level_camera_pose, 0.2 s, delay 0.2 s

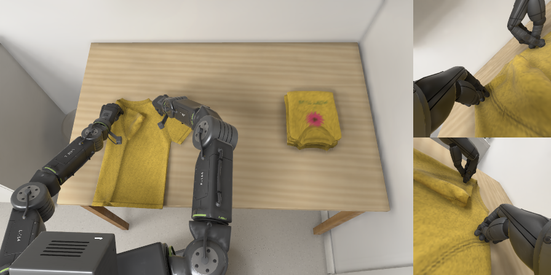R -218 1141 617, -5 100 5, -70 -7 71, 0, tips 11 51 98, 17 35 103, 4 33 102, -10 38 102, -23 40 92. L -378 1135 618, 11 88 46, -20 47 -86, 0, tips 11 -46 100, 17 -38 104, 2 -39 105, -11 -38 102, -23 -39 91. Base. Camera 1952, -3 91 41, 100 4 0
R445785404495600505430493571000t500500500i500500500m500500500r500500500l500500500 L405784405511588546480547414000t500500500i500500500m500500500r500500500l500500500 B500500500

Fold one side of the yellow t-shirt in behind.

R445786404495600505430493571000t505515490i499487492m500497499 L401784406t505480487i499515492m502510494r500500501l500499501
